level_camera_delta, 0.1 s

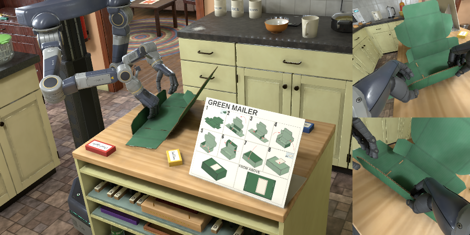R -200 864 1725, -15 96 25, 95 21 -21, 0, tips 16 41 123, 21 54 124, 4 53 124, -13 50 121, -27 53 109. L -131 830 1879, -14 88 -45, -92 5 38, 37, tips 15 -20 124, 21 -72 125, 4 -72 125, -13 -73 121, -27 -75 109. Base. Camera 885, -4 46 89, 100 9 0

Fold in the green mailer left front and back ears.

R499506500500500501500t503539475i498477488m501490494r502495497l500500500 L533502484504500500501t500500500m500500500l500500500 B500500500
